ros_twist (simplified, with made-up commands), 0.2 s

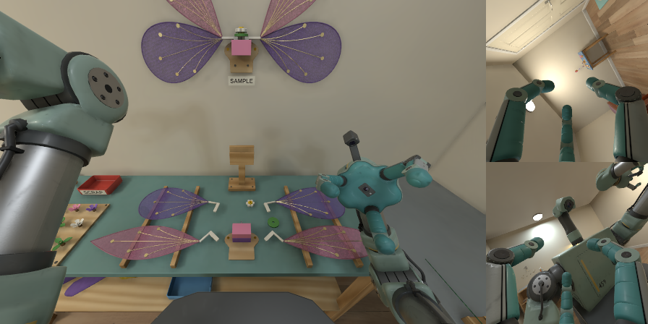R 244 -157 443, -73 54 42, -3 59 -81, 75, tips 0 -49 147, 38 22 146, -38 22 146. L 141 494 615, 11 97 -21, -9 -20 -98, 54, tips 0 42 147, 27 -16 147, -27 -16 147. Base. Head 0 34. Camera 113 -1 596, 82 0 -57, 0 -100 0

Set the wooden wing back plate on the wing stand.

right_twist: {linear: {x: 0.088, y: 0.044, z: 0.065}, angular: {x: -0.22, y: 1.14, z: 0.32}}
right_gripper: {position: 0.085}
right_thumb: {thumb_x: 0.000, thumb_y: -0.037, thumb_z: 0.000}
right_index: {index_x: 0.059, index_y: 0.036, index_z: 0.007}
right_middle: {middle_x: -0.059, middle_y: 0.036, middle_z: 0.007}
left_twist: {linear: {x: 0.090, y: -0.096, z: 0.123}, angular: {x: 0.66, y: 1.05, z: 0.26}}
left_gripper: {position: 0.033}
left_thumb: {thumb_x: 0.000, thumb_y: -0.038, thumb_z: 0.000}
left_index: {index_x: -0.027, index_y: 0.018, index_z: 0.000}
left_middle: {middle_x: 0.027, middle_y: 0.017, middle_z: 0.000}
cmd_vel: {linear: {x: 0.000, y: 0.000}, angular: {z: 0.00}}
head: {pan: 0.00, tilt: 0.00}
